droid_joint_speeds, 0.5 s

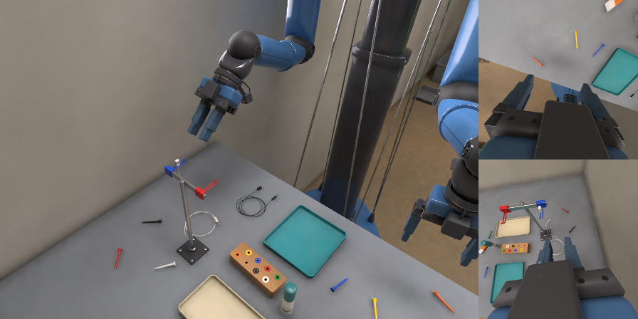R joints 3 -7 124 -5 -70 4, 529 -258 257, 71 -12 -69, -15 -99 2, 26. L joints 8 14 97 0 -111 -8, 508 276 182, 0 0 -100, 0 -100 0, 94. Torso joints 805. Camera 1026 148 728, -65 -39 -66, -51 86 0

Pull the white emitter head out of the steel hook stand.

[-0.23, 0.04, -0.23, -0.45, 0.70, 0.48, 0.72, 0.01, 0.00, -0.01, 0.00, 0.01, -0.01, 0.00, 0.000]
